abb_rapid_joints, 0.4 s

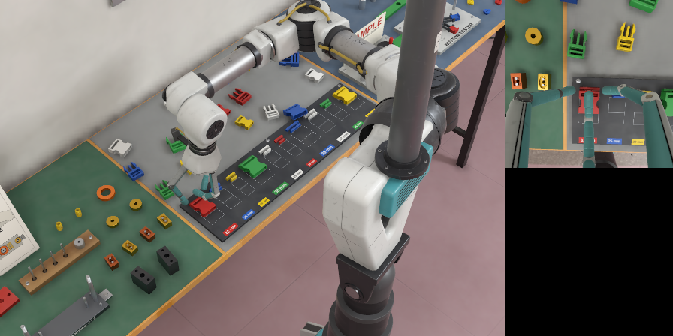R joints 82 24 -90 106 -108 88 27, 446 23 38, 13 -1 -99, -57 -82 -7, 43, tips 0 -34 200, 29 17 200, 14 -8 183. Torso joints 349. Camera -310 765 1362, 41 -51 -76, -79 -61 -1
MoveAbsJ [81.7,24.1,-89.6,106.1,-107.9,88.4,27.2], vmax, fine, tool0;
g_MoveTo 42.8;
Set_thumb [0.0,-34.1,199.9];
Set_index [28.9,17.0,199.9];
Set_middle [13.6,-7.9,183.1];
Set_torso [348.5];

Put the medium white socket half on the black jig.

MoveAbsJ [83.5,22.8,-87.9,88.9,-104.5,85.7,5.6], vmax, fine, tool0;
g_MoveTo 42.4;
Set_thumb [0.0,-33.9,199.9];
Set_index [28.7,16.7,199.8];
Set_middle [13.4,-8.0,183.1];
